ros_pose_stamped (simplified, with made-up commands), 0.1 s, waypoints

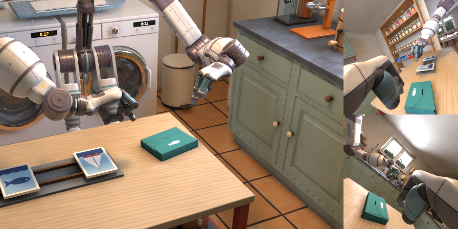R 677 -36 159, 13 67 -73, -4 74 67, 0, tips 30 54 100, 26 60 154, 8 54 93. L 630 221 154, 20 -51 -84, -59 62 -51, 0, tips 29 -55 103, 25 -66 155, 8 -54 96. Base. Camera 2025 -499 937, -80 36 -47, 39 92 4
right_pose: {position: {x: 0.6767, y: -0.0363, z: 0.1586}, orientation: {x: 0.005, y: 0.930, z: 0.361, w: 0.066}}
right_gripper: {position: 0.0000}
right_thumb: {thumb_x: 0.0295, thumb_y: 0.0543, thumb_z: 0.0999}
right_index: {index_x: 0.0260, index_y: 0.0596, index_z: 0.1536}
right_middle: {middle_x: 0.0081, middle_y: 0.0545, middle_z: 0.0930}
left_pose: {position: {x: 0.6298, y: 0.2208, z: 0.1538}, orientation: {x: -0.328, y: 0.901, z: -0.283, w: 0.006}}
left_gripper: {position: 0.0000}
left_thumb: {thumb_x: 0.0295, thumb_y: -0.0550, thumb_z: 0.1029}
left_index: {index_x: 0.0251, index_y: -0.0655, index_z: 0.1554}
left_middle: {middle_x: 0.0080, middle_y: -0.0543, middle_z: 0.0960}
base: {forward: 0.0000, left: 0.0000, turn_left: 0.000}

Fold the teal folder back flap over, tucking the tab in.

right_pose: {position: {x: 0.6768, y: -0.0362, z: 0.1585}, orientation: {x: 0.004, y: 0.931, z: 0.360, w: 0.067}}
right_thumb: {thumb_x: 0.0299, thumb_y: 0.0553, thumb_z: 0.0993}
right_index: {index_x: 0.0259, index_y: 0.0595, index_z: 0.1536}
left_pose: {position: {x: 0.6299, y: 0.2207, z: 0.1536}, orientation: {x: -0.324, y: 0.903, z: -0.283, w: 0.001}}
left_gripper: {position: 0.0625}
left_thumb: {thumb_x: 0.0228, thumb_y: -0.0048, thumb_z: 0.1531}
left_index: {index_x: 0.0265, index_y: -0.1206, index_z: 0.1555}
left_middle: {middle_x: 0.0059, middle_y: -0.0977, middle_z: 0.1489}
base: {forward: 0.0000, left: -0.0003, turn_left: 0.000}
